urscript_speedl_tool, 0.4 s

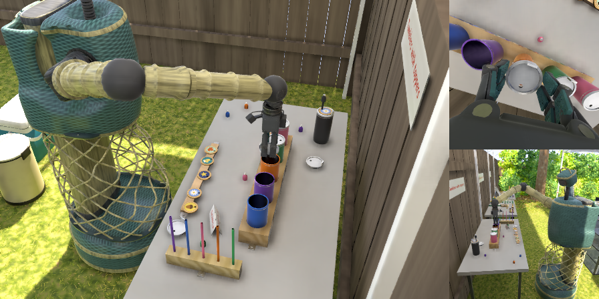R 152 943 1183, 0 100 -1, 17 0 99, 66. Base. Camera 1147, 0 63 78, 100 1 0

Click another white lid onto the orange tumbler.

speedl(in_tool([-0.013, -0.001, 0.074, 0.00, 0.00, 0.00]), a=5)
rq_move(128)
set_base([0.000, 0.000, 0.000])
